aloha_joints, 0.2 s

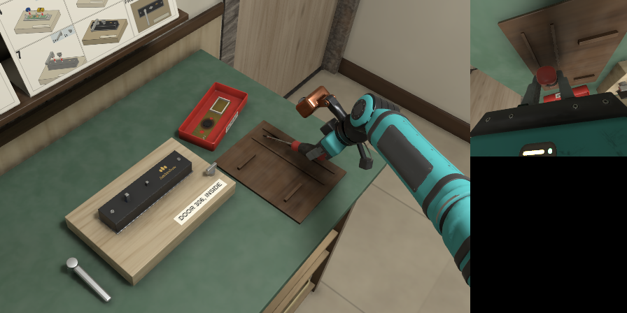R joints 40 1 108 25 51 -55, 622 -371 75, 48 3 -88, -6 100 0, 32. Base. Camera 250 427 992, 41 -52 -75, -72 -69 8
[0.692, 0.018, 1.893, 0.429, 0.895, -0.962, 0.29, 0.000, 0.000, 0.000]

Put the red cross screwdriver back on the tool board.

[0.703, 0.023, 1.951, 0.444, 0.849, -1.002, 0.24, 0.000, 0.000, 0.000]
